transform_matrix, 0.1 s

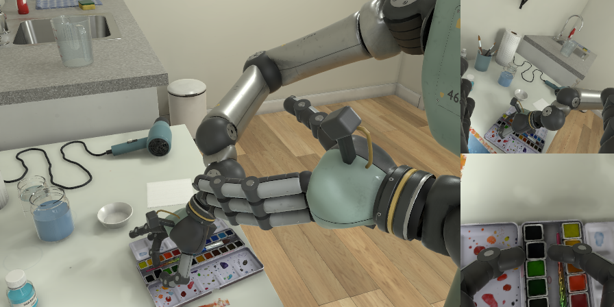R 594 -206 17, 58 -2 -81, 18 -97 15, 19, tips 0 -20 128, 23 96 134, 0 17 131, -23 96 134. L 493 32 400, 48 -87 -7, -80 -47 37, 126, tips 0 76 145, 23 -74 147, 0 -74 147, -23 -74 147. Camera 647 400 630, -27 -82 -51, -95 32 0
right matrix: 0.792 0.175 0.585 0.594 0.229 -0.973 -0.018 -0.206 0.566 0.149 -0.811 0.017; gripper: 0.019; thumb: 0.000 -0.020 0.128; index: 0.023 0.096 0.134; middle: 0.000 0.017 0.131; ring: -0.023 0.096 0.134
left matrix: 0.357 -0.801 0.481 0.493 0.121 -0.471 -0.874 0.032 0.926 0.370 -0.071 0.400; gripper: 0.126; thumb: 0.000 0.076 0.145; index: 0.023 -0.074 0.147; middle: 0.000 -0.074 0.147; ring: -0.023 -0.074 0.147

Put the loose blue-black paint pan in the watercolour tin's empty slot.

right matrix: 0.792 0.175 0.585 0.594 0.229 -0.973 -0.018 -0.205 0.566 0.149 -0.811 0.023; gripper: 0.020; thumb: 0.000 -0.020 0.129
